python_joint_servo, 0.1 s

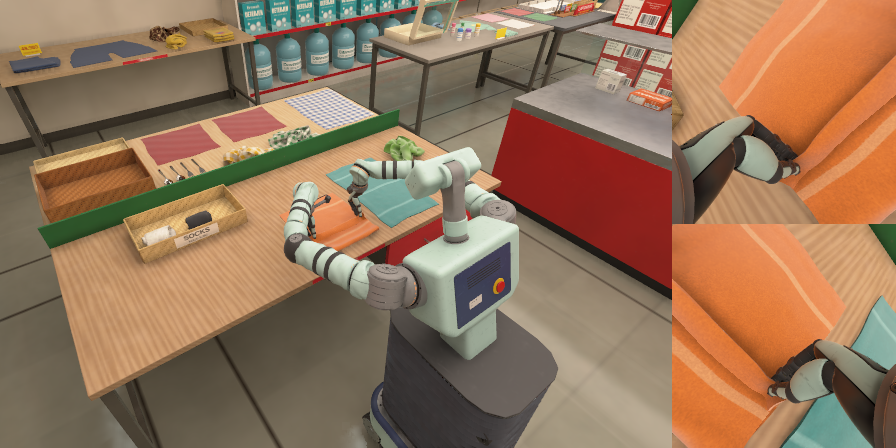R joints 103 37 -80 61 -119 97 -163, 638 -89 781, -54 0 -84, 84 0 -54, 0, tips 14 31 106, 18 43 106, 6 44 106. L joints 93 41 -63 65 113 -107 76, 638 138 780, -54 0 -84, -84 0 54, 1, tips 13 -29 105, 18 -42 105, 5 -43 105. Torso joints 110. Base. Camera -363 749 1814, 62 -45 -64, -58 -81 0
right.servo_j([1.799, 0.649, -1.396, 1.067, -2.079, 1.685, -2.848])
right.gripper.move(0.000)
right.move_thumb(0.014, 0.031, 0.106)
right.move_index(0.018, 0.043, 0.106)
right.move_middle(0.006, 0.044, 0.106)
left.servo_j([1.628, 0.723, -1.108, 1.134, 1.964, -1.867, 1.330])
left.gripper.move(0.001)
left.move_thumb(0.013, -0.029, 0.105)
left.move_index(0.018, -0.042, 0.105)
left.move_middle(0.005, -0.043, 0.105)
torso.move(0.110)
base.move(0.000, 0.000, 0.000)

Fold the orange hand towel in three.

right.servo_j([1.797, 0.657, -1.393, 1.090, -2.094, 1.666, -2.822])
right.gripper.move(0.010)
right.move_thumb(0.013, 0.022, 0.105)
right.move_index(0.018, 0.057, 0.107)
right.move_middle(0.005, 0.057, 0.106)
left.servo_j([1.622, 0.733, -1.104, 1.157, 1.936, -1.845, 1.332])
left.gripper.move(0.010)
left.move_thumb(0.013, -0.022, 0.104)
left.move_index(0.018, -0.056, 0.105)
left.move_middle(0.004, -0.057, 0.105)
